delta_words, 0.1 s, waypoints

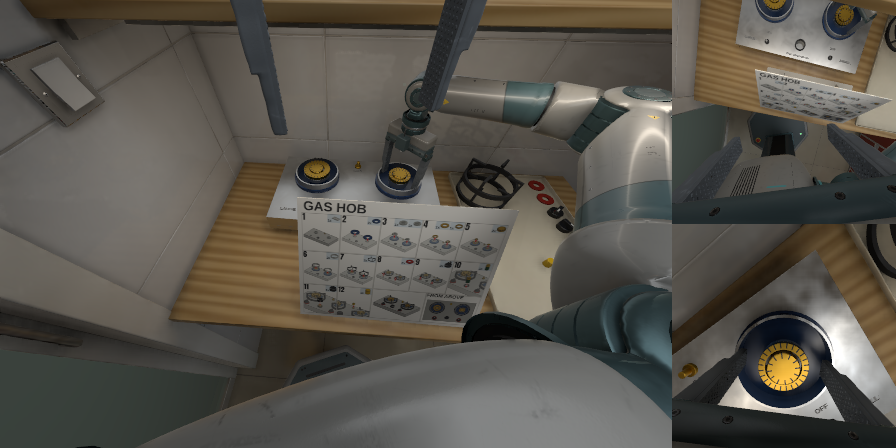R 204 490 555, 0 100 0, 66 0 -76, 110. L 20 90 196, 1 100 0, 96 -1 27, 128. Base. Camera 585, 0 80 60, 100 0 0

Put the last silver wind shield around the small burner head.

R down 2 tipaway 0 close 12 L right 0 tipaway 0 B500500500
